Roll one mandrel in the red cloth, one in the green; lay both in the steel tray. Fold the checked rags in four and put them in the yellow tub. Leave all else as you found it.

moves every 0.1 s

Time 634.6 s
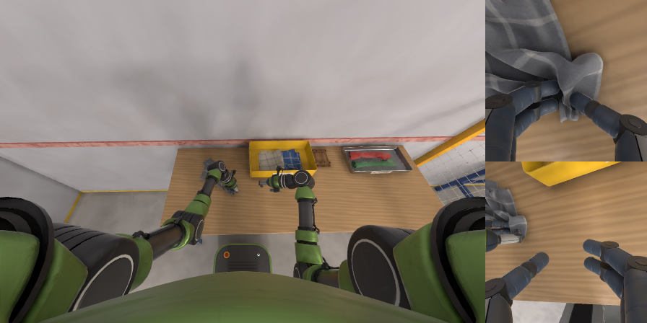C558 R535700337475594521596528491039t500471646i512528647m488528647e557655237 L482739348497600502590504457015t500515641i512483644m488483643e453649276 E500558

L502500498t500516506i500488504m500489504
L502500498t500511503i500492502
L502502498t500508503i500497501m500494502
Lt500500501i500503500m500501501
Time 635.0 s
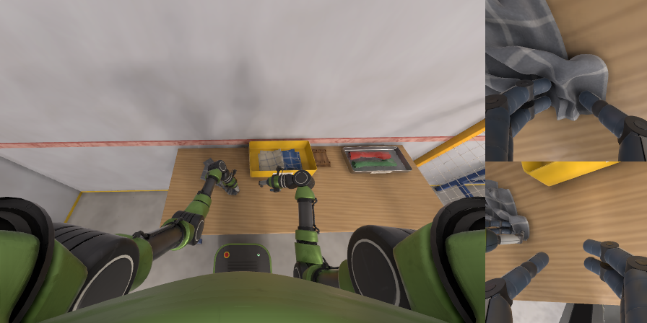C558 R535700337475594521596528491039t500471646i512528647m488528647e556655238 L483739348497600502590504457032t500524644i512474647m488475646e453650277 E500558

L501503497t500495499i500507498m500505499
L502503497t500487496i500512497m500512497
Lt500480492i500517494m500517494
L502502497t500479491i500518494m500518494
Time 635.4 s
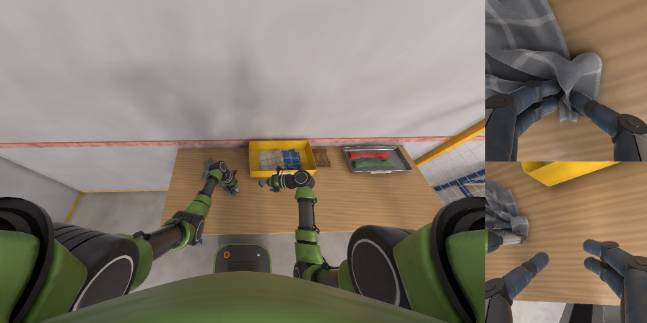C558 R535700337475594521596528491039t500471646i512528647m488528647e556655237 L484739348497600502590504457010t500512641i512485644m488485644e453650276 E500558

Lt500487495i500512496m500512496
L502500498t500494499i500506499m500507499
L502499498t500497500i500503500m500504500
L502500498t500496500i500504500m500506500
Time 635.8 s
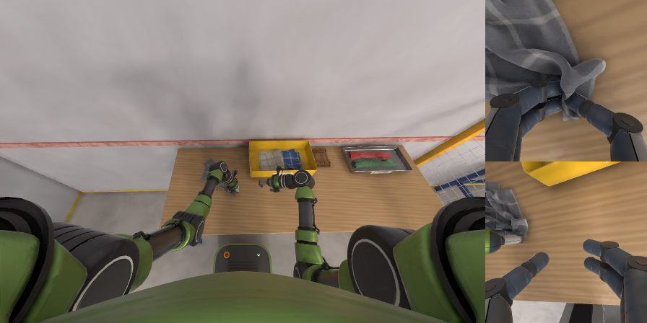C558 R535700337475594521596528491039t500471646i512528647m488528647e557654237 L484739347497600502590504457000t500506640i512491643m488490643e454650276 E500558

L502500498t500497500m500505500
L502501498t500494498i500506498m500507498
L502501498
L502501497t500490495i500510496m500510496
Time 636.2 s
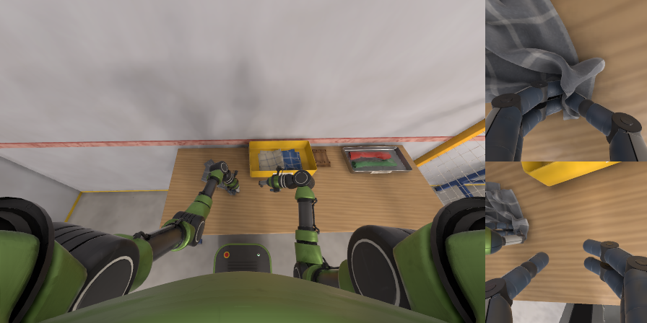C558 R535700337475594521596528491039t500471646i512528647m488528647e557654237 L485739347497600502590504457000t500506641i512491644m488490644e454650276 E500558

L502501497m500511496
Lt500483491i500516493m500516493
L502501498t500481489i500517492m500518492
hold
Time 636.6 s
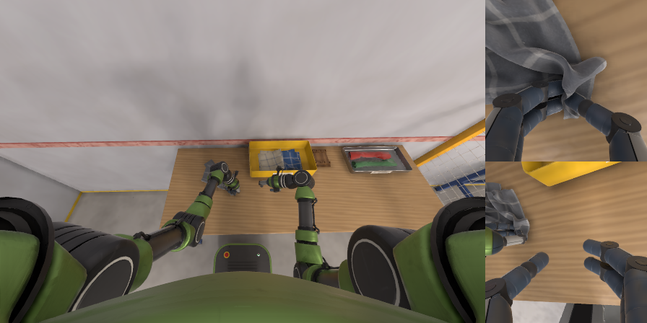C558 R535700337475594521596528491039t500471646i512528647m488528647e557654237 L486739347497600502590504457000t500506641i512492644m488491644e454650275 E500558

L502501498t500481489i500517492m500518492
Lt500481489i500517492
hold
L500501498
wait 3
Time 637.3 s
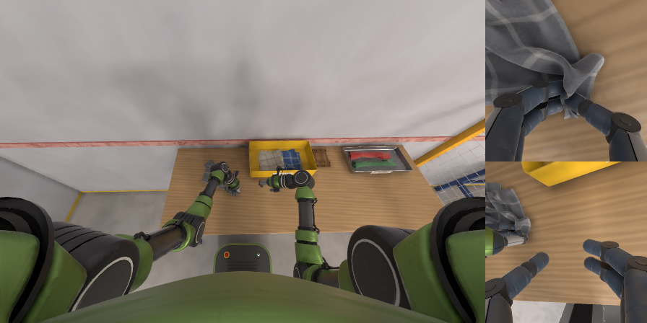C558 R535700337475594521596528491039t500471646i512528647m488528647e557654237 L486739347497600502590504457000t500506641i512492644m488491644e454650275 E500558

R500499498501500500500 L499496498501500500500
R500498498502499500500t500499500i500501500 L499490498503501501500
R500496497504499500500 L499480499505502501500i500517492
R500494497505499500500m500501500 L498472500507502501500t500481489m500517492
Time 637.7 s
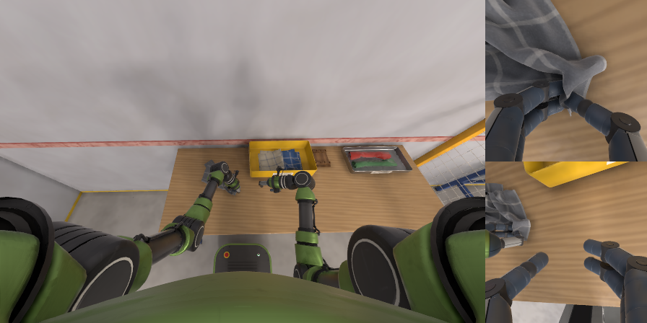C558 R535699336475594523596528492040t500471646i512528647m488528647e556654236 L486736346496600505590506456000t500505641i512493644m488492644e453651272 E500558

R500493497506499499500t500499500i500501500 L498466500508502501500
R500493496507498499500t500499500i500501500 L497463501509503502500
R500494496507498499500 L496461502510504502500i500517491m500518491
R500494496507498500500t500499500i500501500m500501500 L495460503512504502500
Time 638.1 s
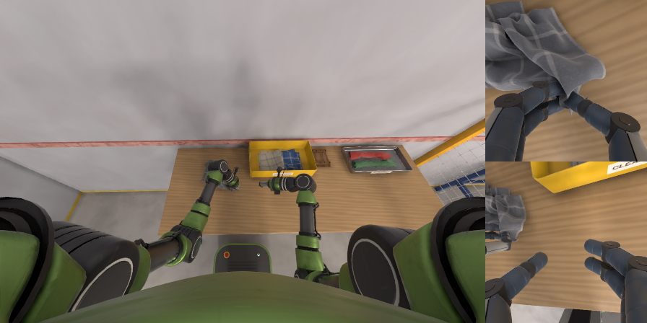C558 R535697336475592531596527497042t500470646i512529647m488529647e556654233 L485722348494598517588513453000t500505641i512493644m488492644e452653264 E500558

R500494497507498500500 L494460504512504502500
R500494496507498500500t500499500i500501500m500502500 L493461504513504503500
R500493496507498499500 L492461504513504503500
R500493496507498499500t500499500i500501500 L491461505513505503500
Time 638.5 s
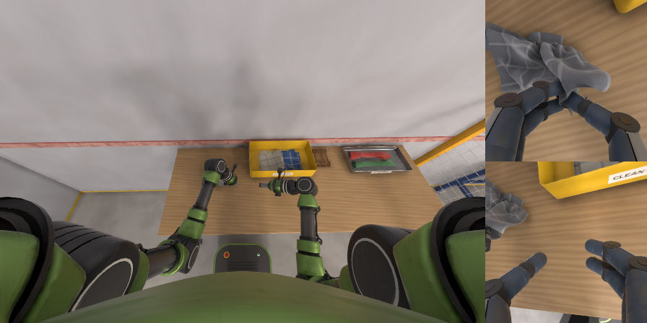C558 R535695335474589537596527501044t500469646i512530647m488530647e555653229 L483709350493594532585523452000t500505641i512493644m488492644e450654257 E500558

R500493496507498499500t500499500i500501500 L490461505512505502500
R500493497508498500500t500499500i500502500 L491460506513504502500
R500494497507498500500t500499500 L491461505513504502500
R501494496507498500500t500499500m500501500 L493461505513504503500
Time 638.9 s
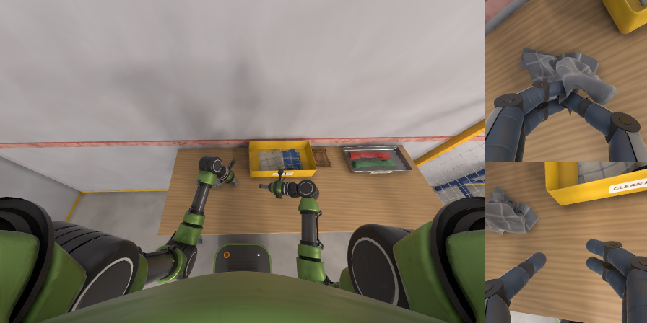C558 R535693334474586544596526506046t500468646i512531647m488531647e555653225 L480695352493588547581532452000t500505641i512493644m488492644e449655253 E500558

R501493496507498499500t500499500 L494461504512504503500t500481489
R500493497507498499500 L495463503512504503500
L497474501
R500498498 L498486500505502501500i500518491
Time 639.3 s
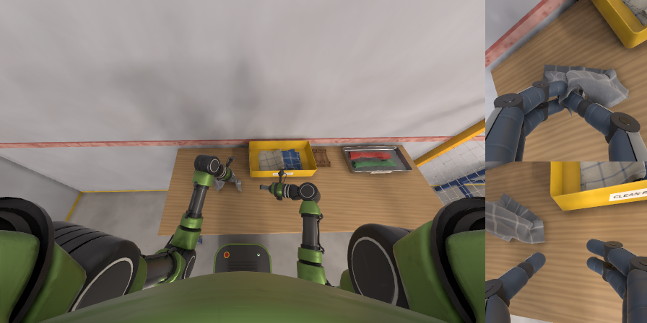C558 R535691334474583550596525510047t500467646i512532647m488531647e554652223 L478684354493582557578540453000t500505641i512493644m488492644e448655250 E500558

R500499499501500500500
hold
L500500499
hold
